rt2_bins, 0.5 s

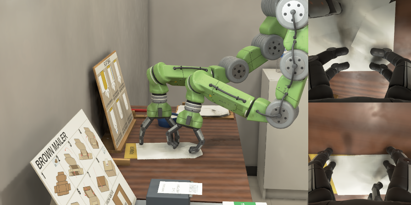R 534 21 15, 0 0 -100, -99 -17 0, 120, tips 19 -68 147, 18 68 147, -18 67 147, -18 -69 147. L 440 119 9, 20 11 -97, -97 12 -19, 42, tips 18 28 130, 18 -30 130, -18 -30 131, -18 30 130. Base. Camera 359 1881 617, 10 -97 -24, -99 -10 0

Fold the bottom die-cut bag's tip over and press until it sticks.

0 128 128 128 128 128 128 13 128 128 128 128 128 128 128 130 127 128 128 128 118 132 128 128 128 128 164 128 130 129 128 128 128 128 128 128 128 128 128 128 128 128
